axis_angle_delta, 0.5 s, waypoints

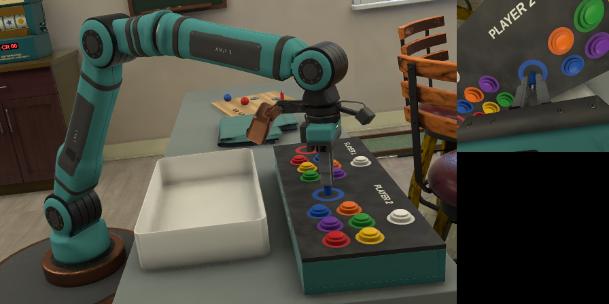R 690 -586 850, 0 0 -100, -51 -86 0, 13. Base. Camera 393 -1473 1238, 11 94 -32, 98 -16 -12

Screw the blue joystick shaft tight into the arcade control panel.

position: -0.1 0.1 0.2; rotation: 0.48 0.86 0.16 0.2; gripper: 2.4
base: 0.0 0.0 0.0
